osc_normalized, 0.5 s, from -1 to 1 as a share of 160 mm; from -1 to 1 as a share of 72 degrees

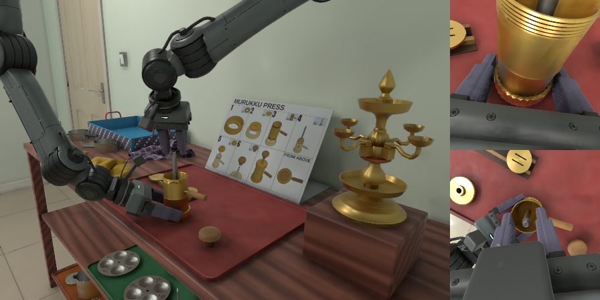R 205 -99 192, 38 16 -91, 39 -92 0, 30. L 200 -95 28, 65 -64 -42, -70 -71 0, 73. Base. Camera -364 -581 401, 83 49 -28, 51 -86 1

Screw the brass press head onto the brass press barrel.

[0.003, 0.138, 0.227, -0.070, 0.013, 0.153, 0.36, 0.000, 0.000, 0.000, 0.000, 0.000, 0.000, -0.34, 0.000, 0.000, 0.000]
